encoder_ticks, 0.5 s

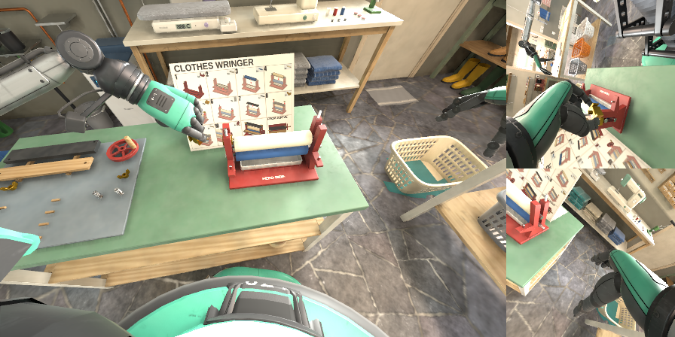R joints 65 94 -58 103 102 -56 -14, 465 -436 252, 0 1 -100, 93 36 0, 96, tips 15 -12 123, 21 106 124, 4 106 125, -13 107 122, -28 104 102. L joints 55 74 -47 120 112 -67 -82, 414 183 235, 39 -14 -91, 36 93 1, 14, tips 15 -27 124, 16 -66 125, 6 -45 63, -10 -42 56, -22 -42 51. Torso joints 282. Base. Head 6 50. Camera 113 8 546, 57 7 -82, 11 -99 -1
2792,3122,1387,3221,3207,1413,1887,96,15,-12,123,21,106,124,4,106,125,-13,107,122,-28,104,102,2678,2887,1513,3411,3323,1287,1116,14,15,-27,124,16,-66,125,6,-45,63,-10,-42,56,-22,-42,51,282,0,0,2048,2117,2616

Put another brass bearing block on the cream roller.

2792,3123,1387,3220,3209,1414,1886,96,15,-12,123,21,106,124,4,106,125,-13,107,122,-28,104,102,2831,2575,1414,3365,2983,1280,1576,0,16,-46,119,18,-46,118,7,-45,63,-11,-42,57,-21,-41,52,282,0,0,2048,2117,2616
